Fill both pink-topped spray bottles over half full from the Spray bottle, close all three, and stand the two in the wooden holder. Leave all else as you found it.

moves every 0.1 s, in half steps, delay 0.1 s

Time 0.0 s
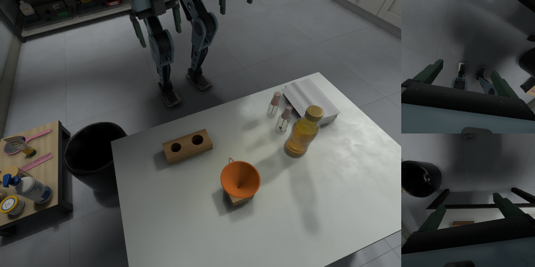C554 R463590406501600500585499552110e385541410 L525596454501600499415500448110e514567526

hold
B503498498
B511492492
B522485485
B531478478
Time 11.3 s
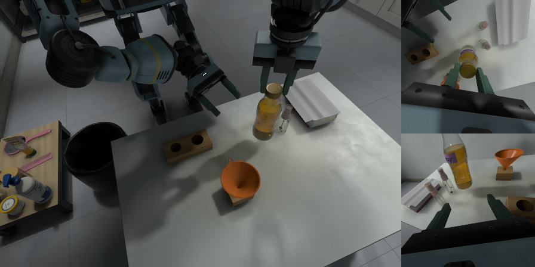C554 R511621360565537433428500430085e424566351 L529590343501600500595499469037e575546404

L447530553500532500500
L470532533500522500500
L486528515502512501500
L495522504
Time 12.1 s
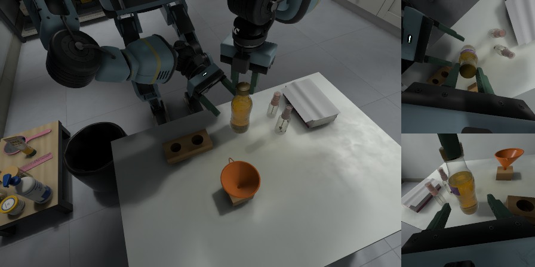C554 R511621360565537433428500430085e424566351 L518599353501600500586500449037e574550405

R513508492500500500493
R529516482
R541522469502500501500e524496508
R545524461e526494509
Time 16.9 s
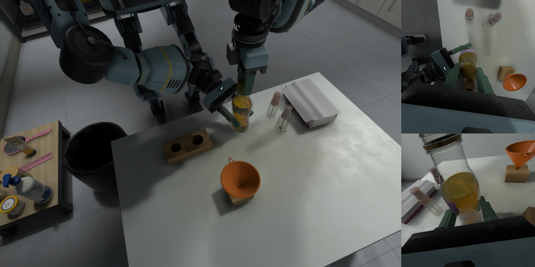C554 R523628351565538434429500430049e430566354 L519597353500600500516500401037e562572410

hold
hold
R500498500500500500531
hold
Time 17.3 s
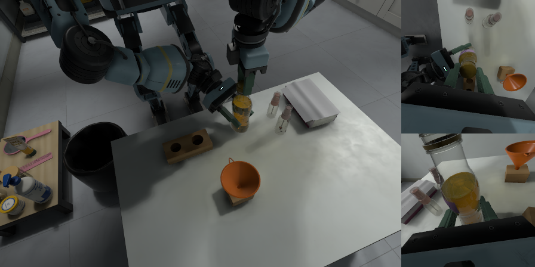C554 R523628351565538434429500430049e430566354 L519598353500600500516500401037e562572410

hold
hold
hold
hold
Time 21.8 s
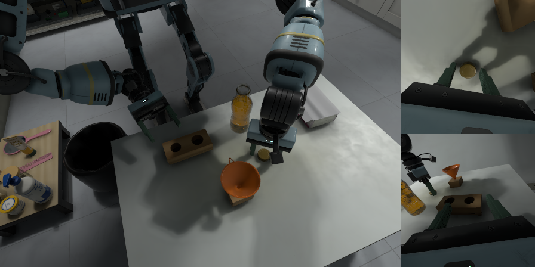C554 R464626341556521419418500443080e379572351 L533639325500600499407501535054e556560396

L504452508502530501500
L505440514502564501500
L509434522500588500500
L512434534499600502500e554458521
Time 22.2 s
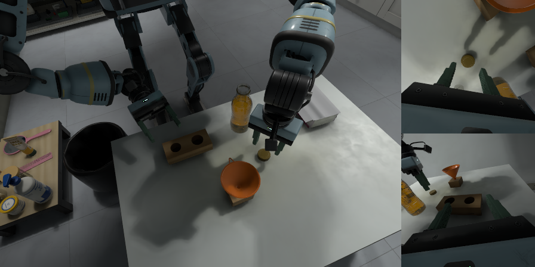C554 R464626341556521420418500443080e379572351 L534627328500600499429501570054e564555398

L518440546500602503500e559456528
L521446551502604501500
L522458560502604501500
R500500500 L524466564502604501500
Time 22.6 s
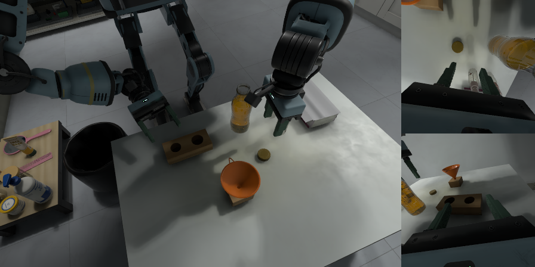C554 R464626341556521420418500443080e379572351 L538616338500600500490500599054e573548403

L525478569502604501500e548472549
L527488571502604501500e546474552
L525492569500602503500e542478554
L525496569502598501500e536480552
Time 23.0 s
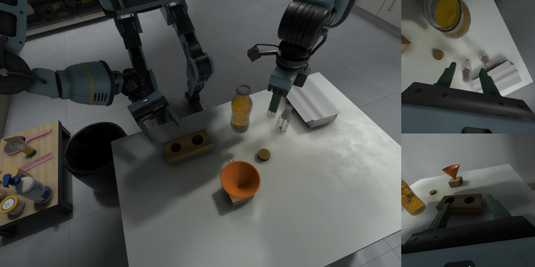C554 R464626341556521420418500443080e379572351 L544612355499600500570500571054e586541417

L522494557500582500500
L515490539499560502500
L507492520502534501500
L502496507
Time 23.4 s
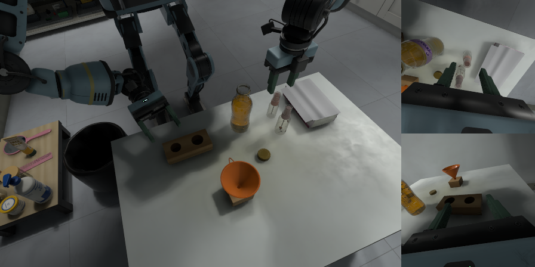C554 R464626341556521420418500443080e379572351 L547610364500600500594500534054e591539425

L499500502500502500500
hold
hold
L500512497
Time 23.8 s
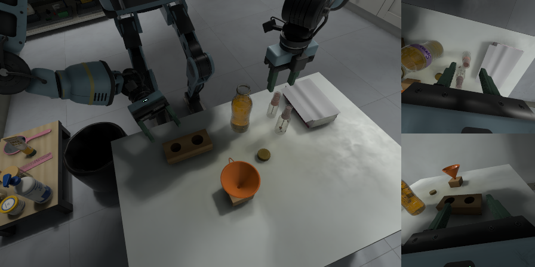C554 R464626341556521419418500443080e379572351 L547610364500600500595500531054e591538425

L496530495
L495550496
L495562496
L496560499
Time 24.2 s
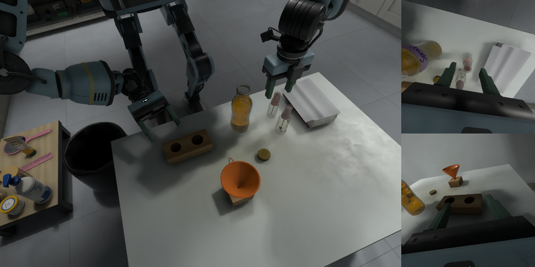C554 R464626341556521419418500443080e379572351 L546620363500600501595500531054e589543424

L500546500
L500524500
L500508500
hold
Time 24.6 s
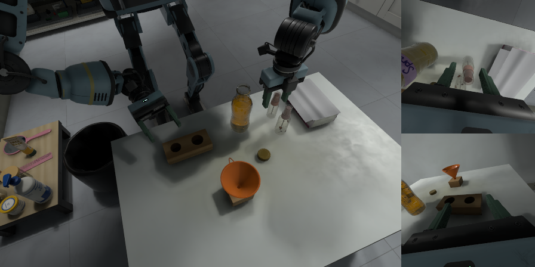C554 R464626341556521420418500443080e379572351 L546626363500600500595500531054e588546423

hold
L500500500500500500461
hold
hold
hold
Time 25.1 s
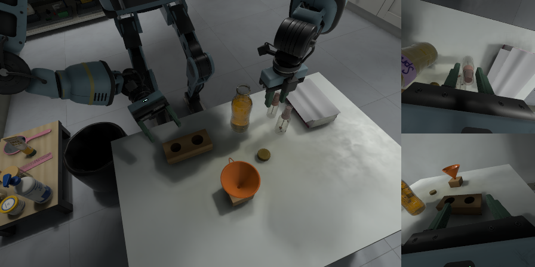C554 R464626341556521419418500443080e379572351 L546626363500600500595500531024e588546423

hold
hold
L499494502
L495478504500502500490
L484458511500506500500e507478500
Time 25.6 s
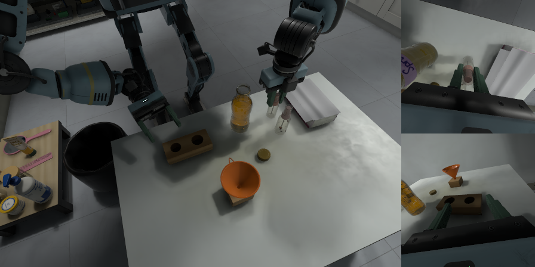C554 R464626341556521420418500443080e379572351 L546625364500600501595500531023e588545423

L459446524500512500500e507474498
L435442536500516500500
L419444537500518500500
L411448531500520500500
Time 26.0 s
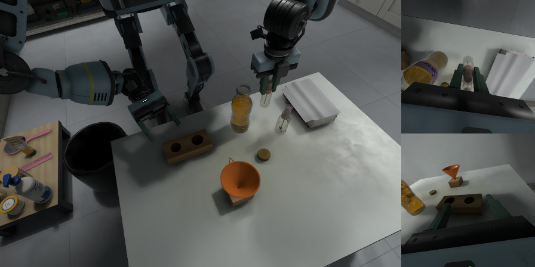C554 R464626341556521419418500443080e379572351 L535614369500600500598500522023e588541421

L405454523500520500500
L402460513500520500500
L399464501500520500500e447498422
L398468488502520501500e436496416
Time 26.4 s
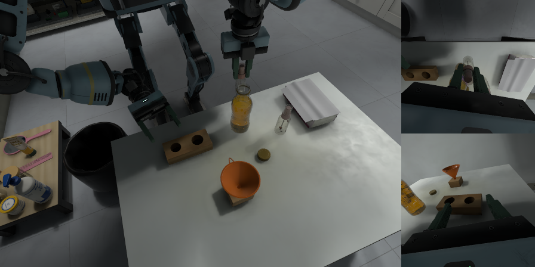C554 R464626341556521419418500443080e379572351 L514604373500600499600500507023e580541408

L399474474502520501500e425498418
L403482459500520500500e417498424
L410492444500520500500
L418500433500518500500
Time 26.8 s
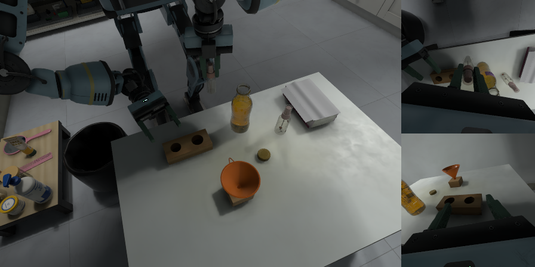C554 R464626341556521419418500443080e379571351 L493599366500600500600500491023e562541391

L425508423499518502500
L434516415499520502500
L445528410499520502500
L455538413497520500500
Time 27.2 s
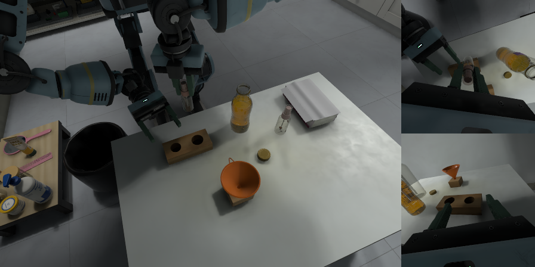C554 R464626341556521419418500443080e379572351 L477601349501600501597500477023e544542381

L468552420497518500500
L477558435499516502500
L490552460499512502500
L499538482497506500500
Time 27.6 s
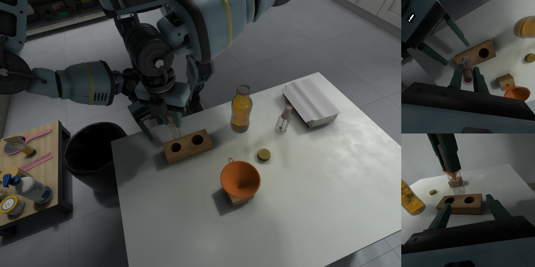C554 R464626341556521419418500443080e379572351 L470612334500600501594500465023e531546379

L502520494
L501506498
hold
hold
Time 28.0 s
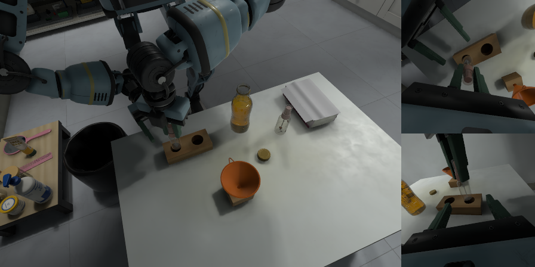C554 R464626341556521420418500443080e379572351 L470616332500600500593500463023e530547379

hold
L498502499
L496504499
L493506500
L496510499
L500512500
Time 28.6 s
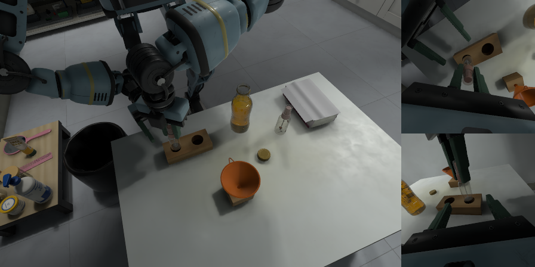C554 R464626341556521419418500443080e379572351 L469617332500600500593500463023e529548379

L502512501
L500512500
L500512500
L500510500e497498498
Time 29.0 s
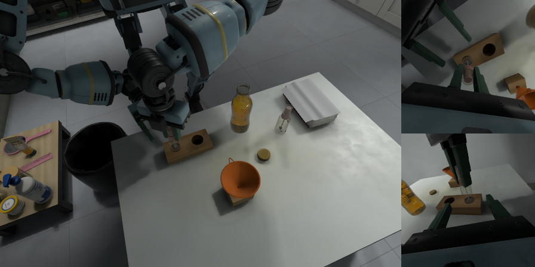C554 R464626341556521419418500443080e379572351 L469619332500600500593500463023e528549379

L500510500
L500510500
L500512500
L500512500
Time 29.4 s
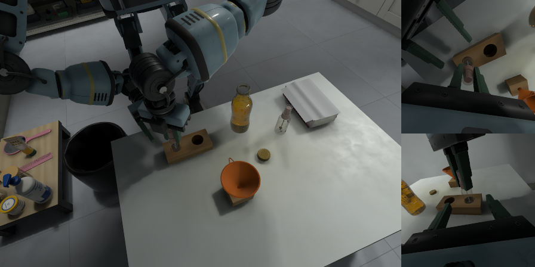C554 R464626341556521420418500443080e379572351 L469622332500600500593500463023e528550379

L500512500
L500510500
L500510500
L499508502
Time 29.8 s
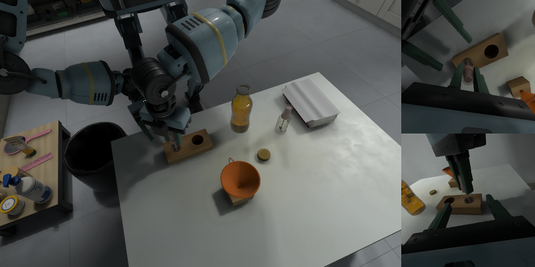C554 R464626341556521419418500443080e379572351 L469624332500600500593500463023e527551380

L500500500
hold
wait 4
R501500498500500500476
R510506487 L499500502
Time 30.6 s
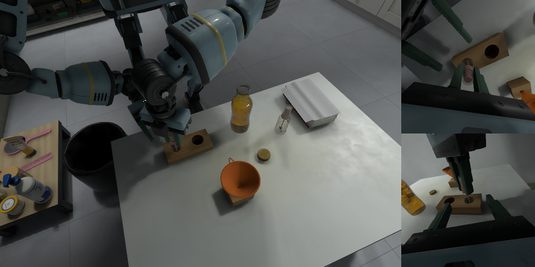C554 R464626341556521420418500443080e379572351 L469624332500600500593500463023e527551380

R519510475
R529514462
R532516454500502500500
R529512459
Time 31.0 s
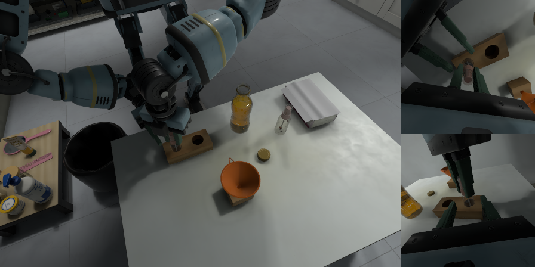C554 R469628335555521419418500443056e383572351 L469624332500600500593500463023e527551380

R519508472e519494492
R509504484
hold
hold
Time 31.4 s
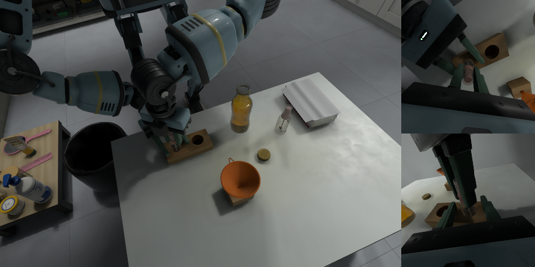C554 R472630329555521419417500444056e386571350 L469624332500600500593500463023e527551380

hold
R500500500500500500466
hold
hold
hold
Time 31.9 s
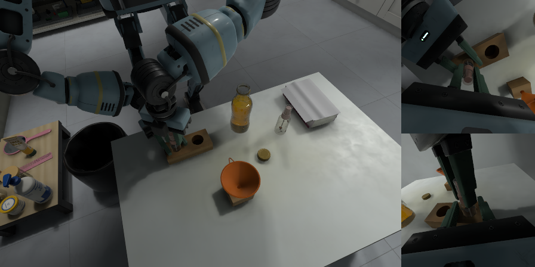C554 R472630329555521419417500444030e386571350 L469624332500600500593500463023e527551380

hold
hold
R500500500500500500492 L500500500500478500500
L500500500500438500500
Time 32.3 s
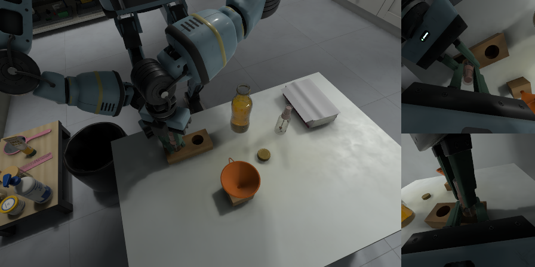C554 R472630330555521419418500443029e386571350 L469624332500600500595500468023e527551380

L501500498500406500500
L501500498500394500500
R499500502 L501500498498392499500e499510504
L501500498500394497500
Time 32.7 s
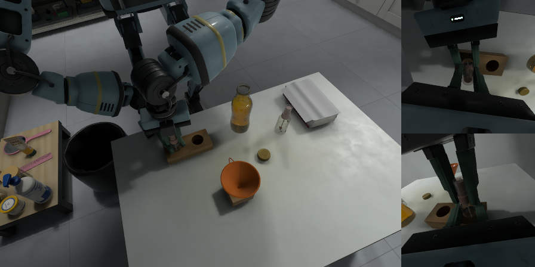C554 R472630329555521419418500443028e386571349 L469624332499600500595500531023e527554381

L501500498500396497500
L503500500500398497500
L503500500500398497500
L503500500501396498500e496512505
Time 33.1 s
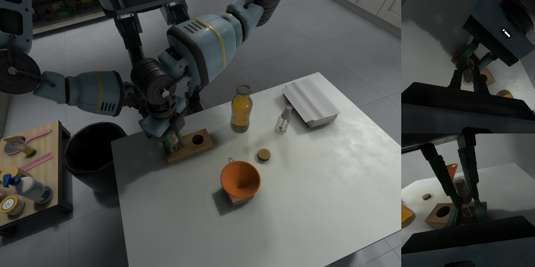C554 R473630329555521419417501444028e386571350 L469624332499600500537501593023e527558383

L503500500501396498500
L503500500500398497500
R497500500 L503500500502398497500
L503500500502396497500e491514506
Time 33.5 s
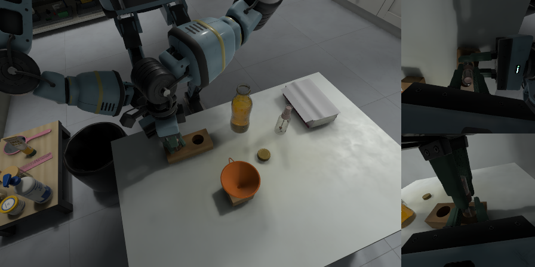C554 R473630330555521419417501444028e386571350 L469624332499600499462500592023e526561385

L502500501501396498500
L502500501501398498500
L502500501504398498500
L502500501504396498500e487512508
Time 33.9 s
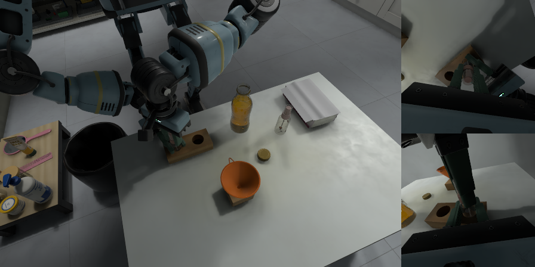C554 R473630330555522419417501444028e386571349 L469624332500600499408500539023e524566387

L502500501503420500500
L502500501503462500500
L500500503503490500500
hold
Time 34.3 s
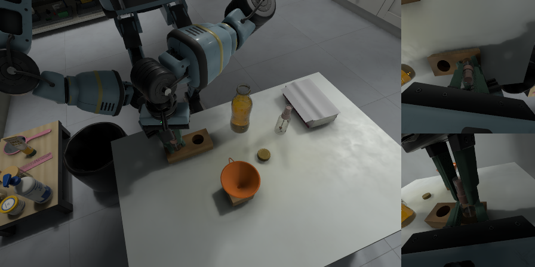C554 R473630330555522419417501444028e386571350 L469624332500600499400500503023e523567388

R498500499497500500500
L500500500503500500511
hold
hold
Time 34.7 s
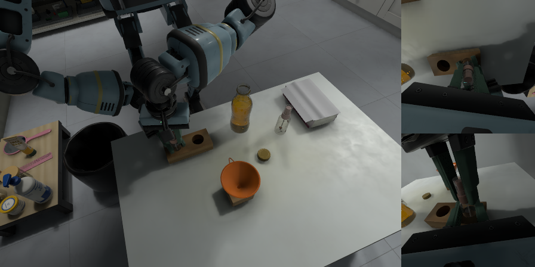C554 R472630329555521419417500444028e386571350 L469624332500600499400500503034e523567388

hold
L499500502502526501500
L500500500500568500500
L500500500500596500500
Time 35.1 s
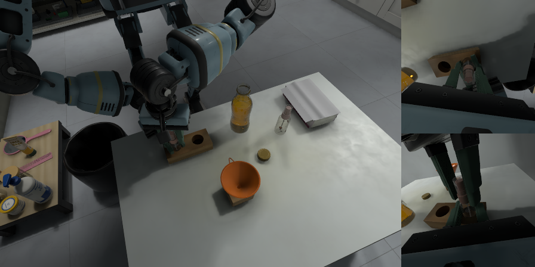C554 R472630330555521419417500444028e386571350 L469624332500600500403500526034e524566387

L500500500500606500500
L500500500502608501500e511476486
L500500500502608501500
L500500500500606500500
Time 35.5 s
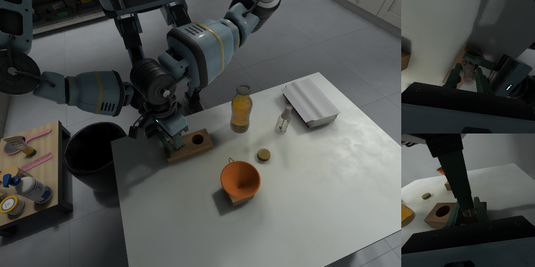C554 R472630330555521419417500444028e386572350 L469624332500600500452500588034e525561384

L500500500500606500500
L500498500500608503500
L500500500500608503500e507478490
L500500500500606500500
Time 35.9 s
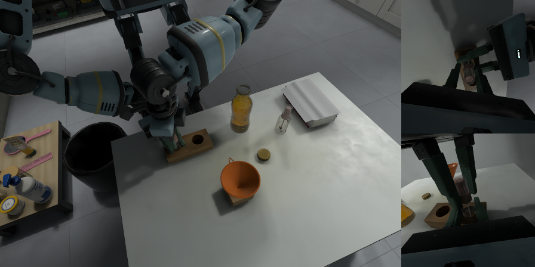C554 R472630330555521419417500444028e386571350 L469624332500600500530500595034e527557383

L501500498500606500500
L500500500502608501500
L500500500502608501500
L499500502499606502500e503482492
